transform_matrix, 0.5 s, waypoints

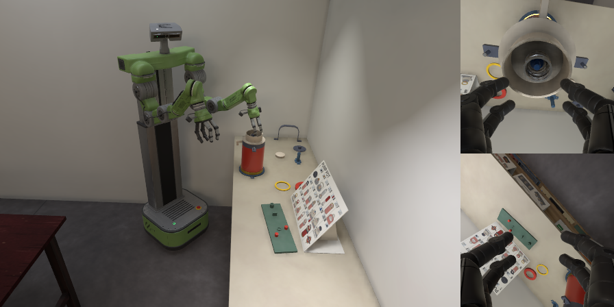R 640 -224 427, 41 -2 -91, -91 7 -41, 64, tips 19 -40 146, 18 40 146, -18 40 146, -18 -40 146. L 582 255 308, 18 19 -96, -72 70 0, 69, tips 19 39 147, 18 -46 147, -18 -41 148, -18 47 148. Base. Camera 1577 -1137 1086, -57 66 -49, 75 67 2
right matrix: -0.068 -0.912 0.405 0.640 -0.998 0.067 -0.015 -0.224 -0.014 -0.405 -0.914 0.427; gripper: 0.064; thumb: 0.019 -0.040 0.146; index: 0.018 0.040 0.146; middle: -0.018 0.040 0.146; ring: -0.018 -0.040 0.146
left matrix: -0.673 -0.716 0.183 0.582 -0.690 0.698 0.194 0.255 -0.266 0.005 -0.964 0.308; gripper: 0.069; thumb: 0.019 0.039 0.147; index: 0.018 -0.046 0.147; middle: -0.018 -0.041 0.148; ring: -0.018 0.047 0.148
base: 0.000 0.000 0.000

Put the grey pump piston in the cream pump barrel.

right matrix: -0.068 -0.911 0.406 0.640 -0.998 0.067 -0.016 -0.224 -0.013 -0.406 -0.914 0.427; ring: -0.018 -0.041 0.146
left matrix: -0.630 -0.750 0.201 0.573 -0.712 0.661 0.237 0.342 -0.311 0.006 -0.950 0.305; gripper: 0.037; thumb: 0.019 0.027 0.147; index: 0.018 -0.026 0.147; middle: -0.018 -0.029 0.147; ring: -0.018 0.028 0.147
